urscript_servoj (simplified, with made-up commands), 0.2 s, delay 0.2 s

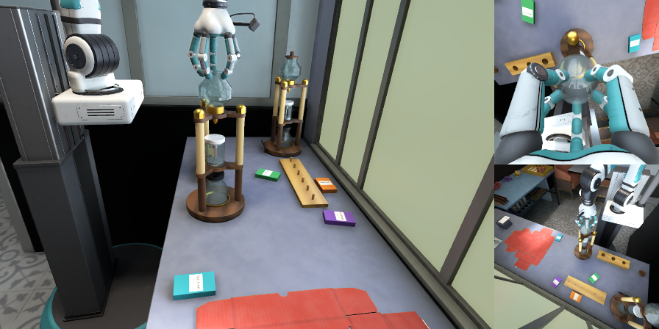R joints 30 -4 117 0 67 132, 407 -198 422, 0 0 -100, -95 -31 0, 50, tips 0 -32 145, 31 -10 146, 20 27 145, -19 27 146, -31 -10 146. Torso joints 732. Base. Camera 326 -981 531, 20 88 -43, 98 -20 4
servoj([0.5213, -0.0771, 2.0444, 0.0015, 1.1768, 2.3024])
rq_move(175)
set_thumb([0.000, -0.032, 0.145])
set_index([0.031, -0.010, 0.146])
set_middle([0.020, 0.027, 0.145])
set_ring([-0.019, 0.027, 0.146])
set_little([-0.031, -0.010, 0.146])
set_torso([0.732])
set_base([0.000, 0.000, 0.0000])

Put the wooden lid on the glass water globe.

servoj([0.5199, -0.0938, 2.0073, 0.0017, 1.2288, 2.3036])
rq_move(169)
set_thumb([0.000, -0.034, 0.145])
set_index([0.033, -0.010, 0.146])
set_middle([0.021, 0.028, 0.145])
set_ring([-0.021, 0.029, 0.146])
set_little([-0.033, -0.010, 0.146])
set_base([0.000, 0.000, 0.0002])
